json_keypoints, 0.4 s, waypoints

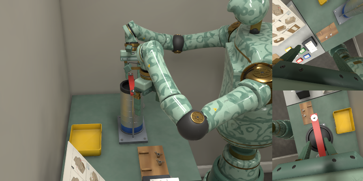R 537 -103 310, -7 33 -94, 98 21 0, 44. L 435 233 376, 0 0 -100, -55 -83 0, 110. Base. Camera 362 1235 1043, 10 -85 -52, -99 -12 1
{"right": {"points": [545.3, -142.8, 423.2, 506.1, -109.4, 310.3, 568.3, -96.2, 310.5]}, "left": {"points": [435.1, 232.5, 496.2, 399.1, 178.5, 376.1, 470.9, 286.8, 376.2]}, "base": [0.0, 0.0, 0.000]}

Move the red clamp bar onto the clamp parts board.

{"right": {"points": [548.1, -131.8, 387.6, 509.1, -98.2, 274.6, 571.3, -84.9, 275.0]}, "left": {"points": [435.1, 232.5, 496.5, 399.1, 178.5, 376.5, 470.9, 286.9, 376.6]}, "base": [-0.1, -0.2, 0.000]}
